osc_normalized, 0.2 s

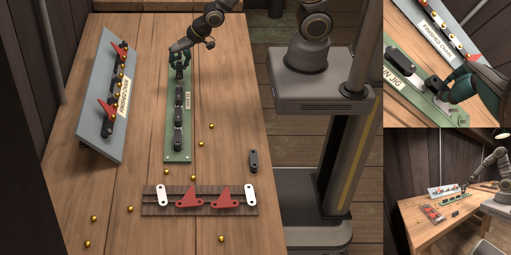R 483 15 73, 2 0 -100, 100 2 2, 10, tips 12 23 104, 13 54 105, 5 38 53. Base. Camera 448 1321 984, 0 -74 -67, -100 0 0

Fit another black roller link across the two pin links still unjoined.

[0.005, -0.003, -0.080, 0.000, 0.000, 0.000, 1.00, 0.000, 0.000, 0.000, 0.000, 0.000, 0.000, 0.000, 0.000, 0.000, 0.000, 0.000, 0.000]
